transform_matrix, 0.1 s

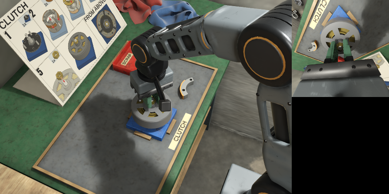R 428 -153 113, 1 0 -100, 59 81 0, 18. Base. Camera 180 355 822, 29 -56 -78, -90 -44 -2
matrix: -0.808 0.589 0.005 0.428 0.589 0.808 -0.001 -0.153 -0.005 0.002 -1.000 0.113; gripper: 0.018
base: 0.000 0.000 0.000

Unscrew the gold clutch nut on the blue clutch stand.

matrix: -0.819 0.573 0.011 0.428 0.573 0.819 -0.003 -0.152 -0.010 0.004 -1.000 0.113; gripper: 0.033
